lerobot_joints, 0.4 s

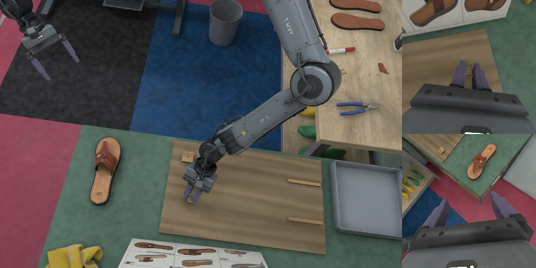R joints 61 37 -83 89 -54 8 -136, 472 -54 256, -7 62 -78, 100 4 -6, 94. L joints 11 66 -71 88 8 -31 -84, 377 491 58, 54 20 -82, 35 -94 0, 20. Torso joints 661. Base. Camera 607 686 1119, -35 -30 -89, -76 64 8
{"right_j1.pos": 61.3, "right_j2.pos": 37.4, "right_j3.pos": -82.6, "right_j4.pos": 89.3, "right_j5.pos": -54.1, "right_j6.pos": 7.8, "right_j7.pos": -135.9, "right_grip.pos": 100, "left_j1.pos": 10.5, "left_j2.pos": 66.3, "left_j3.pos": -71.0, "left_j4.pos": 88.0, "left_j5.pos": 8.1, "left_j6.pos": -31.2, "left_j7.pos": -83.8, "left_grip.pos": 22, "t1.pos": 660.8, "forward.pos": 0.0, "left.pos": 0.0, "turn_left.pos": 0.0}

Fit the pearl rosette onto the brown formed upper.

{"right_j1.pos": 61.3, "right_j2.pos": 37.3, "right_j3.pos": -82.6, "right_j4.pos": 89.2, "right_j5.pos": -54.1, "right_j6.pos": 7.8, "right_j7.pos": -135.9, "right_grip.pos": 100, "left_j1.pos": 10.9, "left_j2.pos": 71.4, "left_j3.pos": -69.5, "left_j4.pos": 96.2, "left_j5.pos": 5.4, "left_j6.pos": -34.9, "left_j7.pos": -82.0, "left_grip.pos": 0, "t1.pos": 660.9, "forward.pos": -0.1, "left.pos": 0.1, "turn_left.pos": 0.0}
